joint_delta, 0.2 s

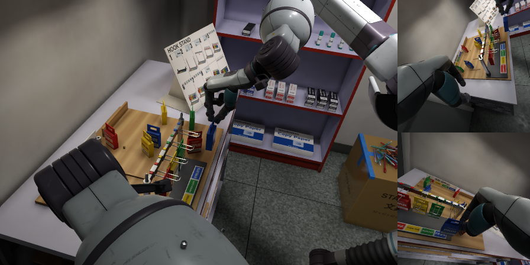R joints 147 45 -112 138 60 -83 110, 595 -94 244, 10 3 -99, 97 -22 9, 0, tips 21 47 152, 25 64 155, 9 55 79. L joints 134 69 -101 103 112 -59 -26, 711 332 252, 0 0 -100, -57 82 0, 11, tips 21 -36 153, 23 -81 155, 9 -54 93. Torso joints 421. Base. Camera 482 660 756, 16 -78 -60, -96 -26 8

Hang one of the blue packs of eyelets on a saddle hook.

R464502477494444525503500t501508498i502492497m500500500 L500500500500500499500501t500500500i500500500m500500500 B500500500
